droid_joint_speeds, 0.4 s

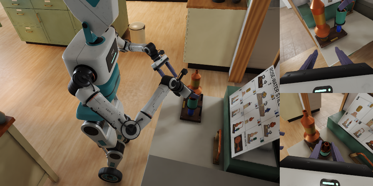R joints 54 25 -56 100 -138 68 23, 595 -12 199, 56 42 -71, 60 -80 0, 38. L joints 3 44 -16 130 -141 67 10, 463 192 135, 60 -35 -72, -50 -87 0, 76. Torso joints 389. Base. Camera 473 -871 1050, -16 70 -70, 99 15 -8

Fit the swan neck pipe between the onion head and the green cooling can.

[-0.07, 0.28, 0.11, 0.52, 0.02, 0.25, 0.24, 0.70, 0.00, 0.00, 0.00, 0.00, 0.00, 0.00, 0.00, 0.40, 0.000, 0.000, 0.000, 0.000]
